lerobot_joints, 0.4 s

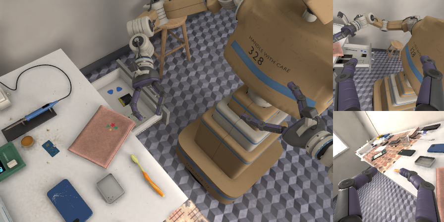R joints 52 46 -36 106 -40 1 -172, 531 -123 439, 52 83 -20, 67 -55 -50, 44, tips 0 -31 146, 0 30 147. L joints 138 55 -128 115 8 54 -152, 318 99 569, -26 -92 -31, -94 16 30, 126, tips 0 75 146, 0 -74 147. Torso joints 339. Camera 777 186 1097, -38 -37 -85, -76 65 6
{"right_j1.pos": 51.7, "right_j2.pos": 45.9, "right_j3.pos": -36.2, "right_j4.pos": 106.4, "right_j5.pos": -39.6, "right_j6.pos": 0.9, "right_j7.pos": -172.2, "right_grip.pos": 35, "right_thumb_x.pos": 0.0, "right_thumb_y.pos": -31.0, "right_thumb_z.pos": 145.8, "right_index_x.pos": 0.0, "right_index_y.pos": 30.0, "right_index_z.pos": 146.5, "left_j1.pos": 137.6, "left_j2.pos": 54.9, "left_j3.pos": -128.0, "left_j4.pos": 115.1, "left_j5.pos": 7.8, "left_j6.pos": 53.6, "left_j7.pos": -152.1, "left_grip.pos": 100, "left_thumb_x.pos": 0.0, "left_thumb_y.pos": 74.6, "left_thumb_z.pos": 146.0, "left_index_x.pos": 0.0, "left_index_y.pos": -74.1, "left_index_z.pos": 146.5, "t1.pos": 338.5}

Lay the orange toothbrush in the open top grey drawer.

{"right_j1.pos": 78.3, "right_j2.pos": 39.3, "right_j3.pos": -75.4, "right_j4.pos": 94.0, "right_j5.pos": -27.7, "right_j6.pos": 1.2, "right_j7.pos": -172.4, "right_grip.pos": 36, "right_thumb_x.pos": 0.0, "right_thumb_y.pos": -31.3, "right_thumb_z.pos": 146.0, "right_index_x.pos": 0.0, "right_index_y.pos": 30.6, "right_index_z.pos": 146.7, "left_j1.pos": 137.7, "left_j2.pos": 54.9, "left_j3.pos": -127.9, "left_j4.pos": 115.1, "left_j5.pos": 7.8, "left_j6.pos": 53.6, "left_j7.pos": -151.9, "left_grip.pos": 100, "left_thumb_x.pos": 0.0, "left_thumb_y.pos": 74.6, "left_thumb_z.pos": 146.0, "left_index_x.pos": 0.0, "left_index_y.pos": -74.1, "left_index_z.pos": 146.5, "t1.pos": 337.5}
